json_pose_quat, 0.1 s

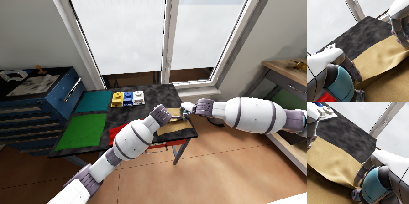R 609 -310 821, 0 0 -100, 100 -2 0, 16, tips 21 40 153, 30 78 154, 6 74 155. L 601 -122 821, 0 0 -100, -100 3 0, 27, tips 22 -33 153, 30 -76 155, 6 -84 155. Base. Head -10 45. Camera 203 -14 1426, 70 -12 -71, -17 -99 0
{"right": {"position": [0.609, -0.310, 0.821], "rotation": [0.003, 0.715, 0.699, 0.000], "gripper": 0.016, "thumb": [0.021, 0.040, 0.153], "index": [0.030, 0.078, 0.154], "middle": [0.006, 0.074, 0.155]}, "left": {"position": [0.601, -0.122, 0.821], "rotation": [0.002, 0.696, -0.718, -0.001], "gripper": 0.027, "thumb": [0.022, -0.033, 0.153], "index": [0.030, -0.076, 0.155], "middle": [0.006, -0.084, 0.155]}, "base": [0.000, 0.000, 0.000], "head": [-0.173, 0.787]}

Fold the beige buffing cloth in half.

{"right": {"position": [0.609, -0.310, 0.817], "rotation": [0.001, 0.715, 0.699, -0.001], "gripper": 0.000, "thumb": [0.021, 0.045, 0.153], "index": [0.030, 0.079, 0.154], "middle": [0.006, 0.072, 0.154]}, "left": {"position": [0.600, -0.123, 0.818], "rotation": [0.002, 0.695, -0.719, -0.003], "gripper": 0.024, "thumb": [0.022, -0.033, 0.154], "index": [0.030, -0.068, 0.154], "middle": [0.006, -0.085, 0.155]}, "head": [-0.171, 0.785]}
